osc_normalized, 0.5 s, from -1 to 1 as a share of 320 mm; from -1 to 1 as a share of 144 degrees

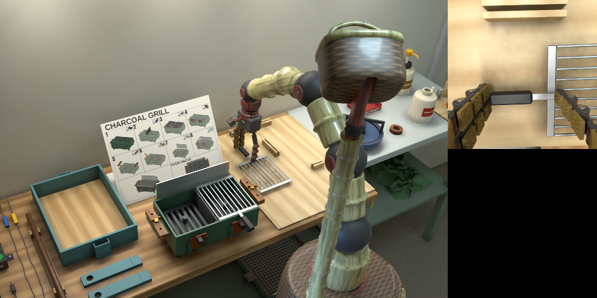R 647 -154 881, 0 1 -100, -99 14 0, 92. Base. Camera -554 1023 2216, 59 -52 -62, -63 -77 5

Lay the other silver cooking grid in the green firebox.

[-0.001, 0.000, 0.000, -0.002, -0.002, 0.000, -0.24, 0.000, 0.000, 0.000]
